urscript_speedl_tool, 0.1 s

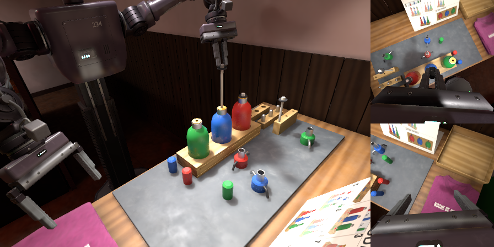R -250 330 283, 42 89 -16, -36 0 -93, 110. L 104 214 706, 8 91 -40, -98 0 -20, 12. Base. Camera 585, -4 53 85, 100 8 0

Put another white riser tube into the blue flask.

speedl(in_tool([0.000, 0.000, 0.000, 0.00, 0.00, 0.00]), a=5) # right
rq_move(0) # right
speedl(in_tool([-0.040, -0.006, 0.095, 0.00, 0.00, 0.00]), a=5) # left
rq_move(235) # left
set_base([0.000, 0.000, 0.00])
